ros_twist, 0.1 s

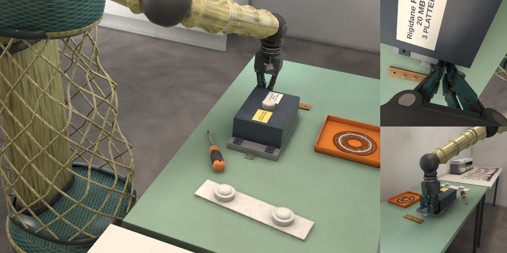R 737 110 875, 0 1 -100, -100 0 0, 8. Camera 1088 -1362 1701, -32 78 -54, 92 40 3

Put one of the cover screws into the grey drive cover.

twist: {linear: {x: 0.000, y: -0.001, z: -0.019}, angular: {x: 0.00, y: 0.00, z: 0.00}}
gripper: {position: 0.000}
